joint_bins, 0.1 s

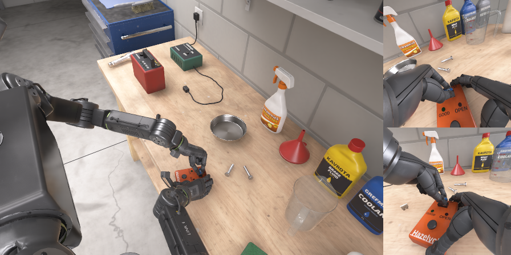R joints 44 25 -95 101 -16 -57 142, 453 62 19, 23 67 -71, 95 -30 2, 81, tips 16 -21 98, 19 98 99, 5 98 100, -9 98 98, -24 90 84. L joints 26 36 -51 107 30 -53 56, 486 65 46, -6 -41 -91, -99 12 1, 0, tips 13 -33 104, 14 -43 106, 5 -38 53, -8 -36 47, -18 -35 43. Torso joints 849. Camera 203 -371 794, 35 61 -71, 87 -49 0

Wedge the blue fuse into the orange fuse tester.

128 128 128 128 128 128 128 255 128 128 128 128 128 128 128 128 128 128 128 128 128 128 128 128 128 128 128 128 128 128 1 128 128 128 128 128 128 128 128 128 128 128 128 128 128 128 128
